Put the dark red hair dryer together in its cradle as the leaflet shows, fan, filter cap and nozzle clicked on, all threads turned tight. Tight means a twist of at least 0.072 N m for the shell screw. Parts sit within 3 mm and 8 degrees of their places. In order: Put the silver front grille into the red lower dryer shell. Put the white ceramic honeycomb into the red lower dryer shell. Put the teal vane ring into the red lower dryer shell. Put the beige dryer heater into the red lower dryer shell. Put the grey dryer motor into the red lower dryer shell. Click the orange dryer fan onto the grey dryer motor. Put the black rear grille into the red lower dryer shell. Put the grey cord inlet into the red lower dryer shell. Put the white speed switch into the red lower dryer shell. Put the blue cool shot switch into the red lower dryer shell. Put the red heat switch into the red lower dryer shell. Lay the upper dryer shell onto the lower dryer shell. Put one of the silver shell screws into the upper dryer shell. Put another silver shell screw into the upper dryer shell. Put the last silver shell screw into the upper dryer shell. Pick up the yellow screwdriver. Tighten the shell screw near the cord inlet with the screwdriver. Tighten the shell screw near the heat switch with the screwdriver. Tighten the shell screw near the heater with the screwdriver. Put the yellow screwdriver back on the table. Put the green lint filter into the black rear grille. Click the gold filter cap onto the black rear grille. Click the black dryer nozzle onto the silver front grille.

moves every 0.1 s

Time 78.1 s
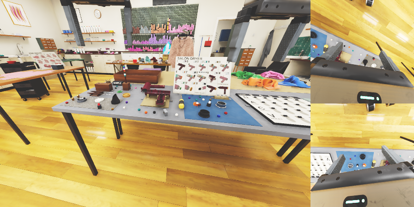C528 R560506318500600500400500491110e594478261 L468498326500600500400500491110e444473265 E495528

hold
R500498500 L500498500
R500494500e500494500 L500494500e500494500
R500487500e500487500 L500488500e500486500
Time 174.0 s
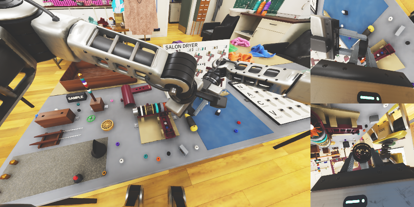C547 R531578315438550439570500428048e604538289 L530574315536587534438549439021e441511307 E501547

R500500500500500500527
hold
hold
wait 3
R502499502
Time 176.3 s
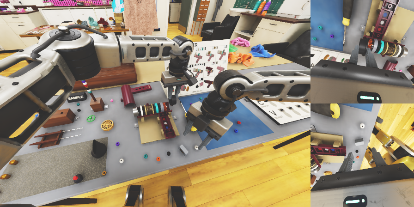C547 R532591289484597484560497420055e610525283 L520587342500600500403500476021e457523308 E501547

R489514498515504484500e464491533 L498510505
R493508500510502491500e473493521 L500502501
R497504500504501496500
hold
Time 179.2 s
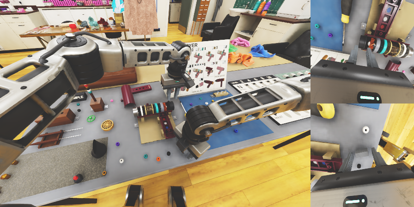C547 R529610289500600500557500418055e597532295 L520589343500600500403500477025e458525308 E501547

L500493500
hold
hold
R500499500500500500460
R500500500500500500460
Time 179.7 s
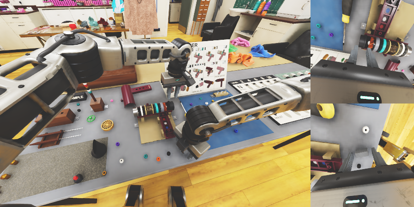C547 R529610289500600500557500418053e597532295 L520588343500600500403500477025e458524308 E501547

R500500500500500500460
R500500500500500500490
R500500500500500500490
R500500500500500500490
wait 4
R500489500e501491500 L491495500
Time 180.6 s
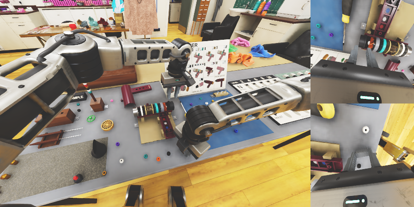C547 R529610289500600500557500418036e597532295 L520588343500600500403500477025e458524308 E501547

R499479501500498500500 L480489501
R496475504501490501500 L464480501
R493478507502481501500 L452474501e453480500
R490482510503474502500 L446471502e449479496
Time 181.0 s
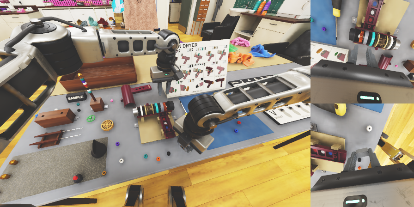C547 R527601290499600502568502427036e597525295 L506580344500600501403500477025e443519308 E501547

R488487512504470502500 L447472501
R488489512505468502500 L459478501
R488489512505468501500e493489503 L473486500
R488489512506468501500e492488503 L487493500
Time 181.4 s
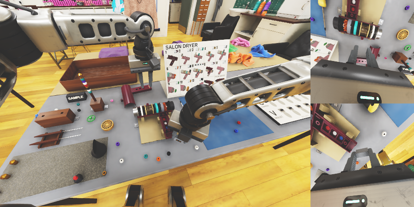C547 R522595295495600507593507465036e595521296 L489570344500600500403500477025e427513305 E501547

R488490512506468501500
R488490513506468500500
R489492512506470500500
R491501509505477500500
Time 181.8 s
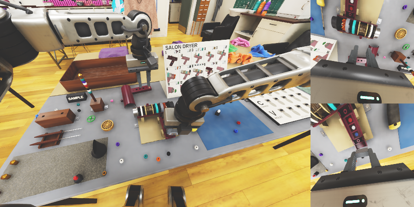C547 R517592300490599512599509511036e592519297 L488570344500600500403500477025e427513305 E501547

R494511505503485500500
R498516502502493499500
R500515500
R500509500500500500500
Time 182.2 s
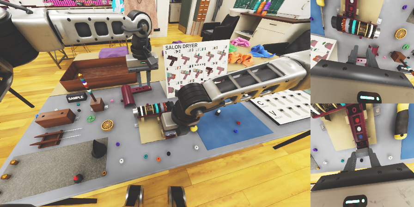C547 R516597302489598514597507525036e591522298 L488570344500600500403500477025e427513305 E501547

hold
hold
hold
R500501500
R500502500
